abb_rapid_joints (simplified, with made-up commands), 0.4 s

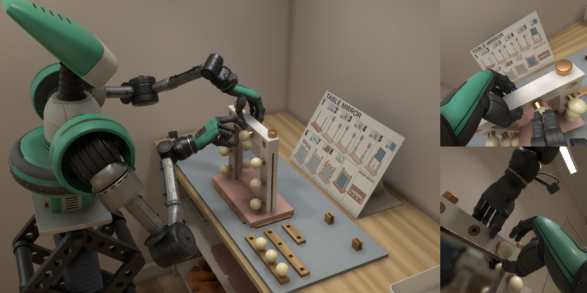R joints 33 23 -65 121 -67 -82 73, 497 -38 292, 91 -19 -37, 36 -8 93, 46, tips 15 16 124, 24 77 125, 6 78 125, -10 41 64, -22 40 57. L joints 75 21 -55 97 43 -92 61, 562 -1 301, 0 -19 -98, -100 -1 0, 31, tips 15 -27 124, 22 -73 126, 4 -73 127, -13 -74 122, -28 -73 109. Torso joints 265. Base. Camera -106 -1275 1026, 35 80 -49, 91 -41 -2
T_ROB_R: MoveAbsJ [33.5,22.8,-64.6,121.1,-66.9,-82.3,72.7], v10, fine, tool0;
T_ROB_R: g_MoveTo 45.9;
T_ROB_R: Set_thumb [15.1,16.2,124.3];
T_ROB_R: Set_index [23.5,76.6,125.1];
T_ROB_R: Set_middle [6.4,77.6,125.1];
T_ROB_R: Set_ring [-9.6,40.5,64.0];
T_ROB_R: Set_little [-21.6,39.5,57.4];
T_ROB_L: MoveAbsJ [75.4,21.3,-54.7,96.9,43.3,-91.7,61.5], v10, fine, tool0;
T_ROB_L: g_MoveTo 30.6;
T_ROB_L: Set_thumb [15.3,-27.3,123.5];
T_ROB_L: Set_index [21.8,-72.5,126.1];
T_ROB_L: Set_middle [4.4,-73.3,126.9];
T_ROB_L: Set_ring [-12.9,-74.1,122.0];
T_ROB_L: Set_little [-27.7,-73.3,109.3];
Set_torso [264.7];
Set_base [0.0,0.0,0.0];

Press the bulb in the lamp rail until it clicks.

T_ROB_R: MoveAbsJ [35.5,22.2,-63.0,122.6,-64.1,-82.4,69.4], v60, fine, tool0;
T_ROB_R: g_MoveTo 46.3;
T_ROB_R: Set_thumb [15.2,16.4,124.3];
T_ROB_R: Set_index [23.5,76.5,125.1];
T_ROB_R: Set_middle [6.6,77.7,125.1];
T_ROB_R: Set_ring [-9.6,40.5,65.9];
T_ROB_R: Set_little [-21.2,39.2,59.0];
T_ROB_L: MoveAbsJ [75.2,21.5,-54.8,97.4,43.2,-91.8,61.8], v10, fine, tool0;
T_ROB_L: g_MoveTo 15.2;
T_ROB_L: Set_thumb [17.2,-52.3,114.6];
T_ROB_L: Set_index [20.4,-58.3,122.8];
T_ROB_L: Set_middle [4.6,-67.2,125.6];
T_ROB_L: Set_ring [-12.8,-71.9,121.6];
T_ROB_L: Set_little [-27.5,-71.9,109.2];
Set_base [-0.1,0.0,0.0];
